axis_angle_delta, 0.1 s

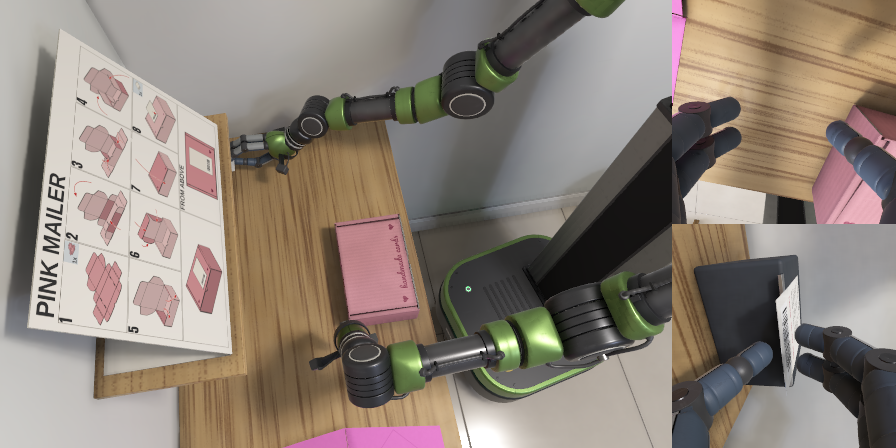R 720 -500 897, 96 -21 -17, 17 -4 98, 16, tips 0 -17 146, 12 16 147, -12 16 146. L 629 65 924, -1 1 -100, -4 -100 0, 59, tips 0 39 145, 12 -38 146, -12 -37 146. Base. Camera 688 254 1966, -11 -42 -90, -93 36 -5

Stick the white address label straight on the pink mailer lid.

right position: 1.0 -0.3 0.0; rotation: 0.42 0.90 -0.16 0.1; gripper: 1.6; thumb: 0.0 0.0 0.0; index: 0.0 0.0 0.0; middle: 0.0 0.0 0.0
left position: 0.0 0.0 0.0; gripper: 6.0; thumb: 0.0 0.0 0.0; index: 0.0 0.0 0.0; middle: 0.0 0.0 0.0
base: 0.0 0.0 0.0
